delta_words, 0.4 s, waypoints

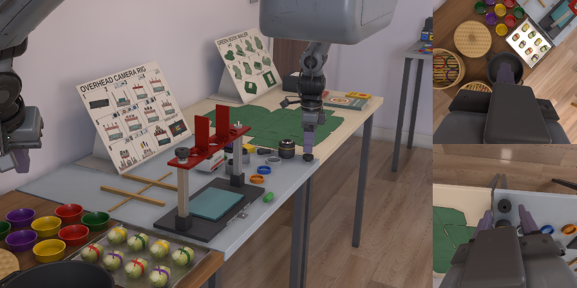R 301 645 1689, 0 100 0, -24 0 -97, 58. L -325 362 863, -6 83 56, 99 0 11, 0. Base. Camera 1480, 0 35 93, 100 0 0

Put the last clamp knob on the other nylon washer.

R down 34 near 1 tipaway 0 L right 0 open 1 B500500500
